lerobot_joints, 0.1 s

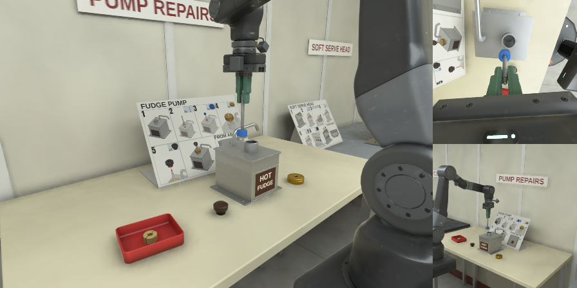R joints -1 22 80 1 78 -105, 518 -59 290, 0 1 -100, -96 -27 0, 9. Torso joints 501. Base. Camera -54 421 373, 80 -54 -28, -56 -83 -1
{"j1.pos": -0.5, "j2.pos": 22.1, "j3.pos": 80.0, "j4.pos": 0.6, "j5.pos": 77.8, "j6.pos": -105.3, "grip.pos": 8, "t1.pos": 500.8, "forward.pos": 0.0, "left.pos": 0.0, "turn_left.pos": 0.0}

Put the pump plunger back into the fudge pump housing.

{"j1.pos": 2.6, "j2.pos": 21.8, "j3.pos": 80.4, "j4.pos": 0.0, "j5.pos": 77.5, "j6.pos": -107.5, "grip.pos": 0, "t1.pos": 500.8, "forward.pos": 0.1, "left.pos": 0.0, "turn_left.pos": 0.0}
